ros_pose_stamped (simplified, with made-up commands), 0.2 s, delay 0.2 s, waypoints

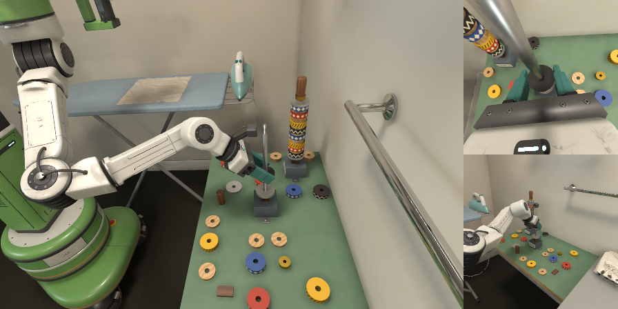R 921 -143 159, 71 13 -70, 18 -98 0, 49. Base. Camera 904 -669 640, -11 78 -62, 99 7 -9
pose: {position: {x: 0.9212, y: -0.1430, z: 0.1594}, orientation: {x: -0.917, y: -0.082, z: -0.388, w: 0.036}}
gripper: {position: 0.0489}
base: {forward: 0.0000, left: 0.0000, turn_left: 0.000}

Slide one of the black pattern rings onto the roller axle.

pose: {position: {x: 0.9208, y: -0.1427, z: 0.1056}, orientation: {x: -0.917, y: -0.082, z: -0.388, w: 0.035}}
gripper: {position: 0.0649}
base: {forward: -0.0003, left: 0.0002, turn_left: 0.000}
